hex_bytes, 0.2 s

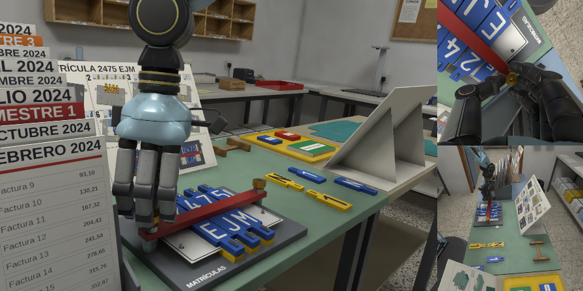R -81 252 474, -1 99 -13, -5 -13 -99, 20, tips 0 -19 174, 30 6 173, 0 23 178, -30 5 173. Base. Camera 335, 3 29 96, 100 -9 0

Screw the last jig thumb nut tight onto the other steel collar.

80B80780280A778CD3F7C8007D382A80081280B80080D80580081280B800800800
